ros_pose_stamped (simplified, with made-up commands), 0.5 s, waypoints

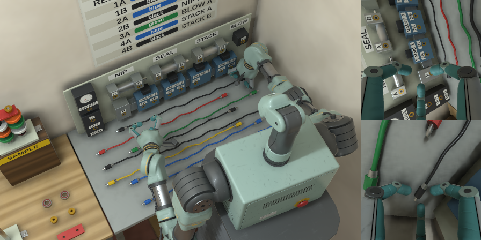R 643 -266 9, 24 2 -97, 97 7 24, 41, tips 0 -29 132, 25 14 132, -24 14 132. L 505 207 149, 90 -23 -38, -43 -25 -87, 41, tips 0 29 133, 25 -14 133, -25 -14 133. Base. Camera -418 436 1761, 47 -18 -86, -37 -93 -1
right_pose: {position: {x: 0.6435, y: -0.2657, z: 0.0087}, orientation: {x: 0.674, y: 0.728, z: 0.092, w: 0.081}}
right_gripper: {position: 0.0410}
right_thumb: {thumb_x: 0.0000, thumb_y: -0.0290, thumb_z: 0.1325}
right_index: {index_x: 0.0247, index_y: 0.0139, index_z: 0.1322}
right_middle: {middle_x: -0.0244, middle_y: 0.0139, middle_z: 0.1322}
left_pose: {position: {x: 0.5046, y: 0.2070, z: 0.1491}, orientation: {x: -0.616, y: 0.556, z: -0.493, w: 0.261}}
left_gripper: {position: 0.0414}
left_thumb: {thumb_x: 0.0000, thumb_y: 0.0288, thumb_z: 0.1327}
left_index: {index_x: 0.0250, index_y: -0.0140, index_z: 0.1326}
left_middle: {middle_x: -0.0250, middle_y: -0.0139, middle_z: 0.1326}
base: {forward: 0.0000, left: 0.0000, turn_left: 0.000}

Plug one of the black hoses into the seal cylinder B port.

right_pose: {position: {x: 0.6440, y: -0.2659, z: 0.0075}, orientation: {x: 0.671, y: 0.731, z: 0.092, w: 0.080}}
right_gripper: {position: 0.0162}
right_thumb: {thumb_x: 0.0000, thumb_y: -0.0160, thumb_z: 0.1325}
right_index: {index_x: 0.0132, index_y: 0.0076, index_z: 0.1323}
right_middle: {middle_x: -0.0131, middle_y: 0.0071, middle_z: 0.1323}
left_pose: {position: {x: 0.5045, y: 0.2070, z: 0.1491}, orientation: {x: -0.616, y: 0.556, z: -0.493, w: 0.261}}
left_gripper: {position: 0.0415}
left_thumb: {thumb_x: 0.0000, thumb_y: 0.0287, thumb_z: 0.1336}
left_index: {index_x: 0.0253, index_y: -0.0140, index_z: 0.1327}
left_middle: {middle_x: -0.0253, middle_y: -0.0140, middle_z: 0.1327}
base: {forward: -0.0001, left: 0.0001, turn_left: 0.000}
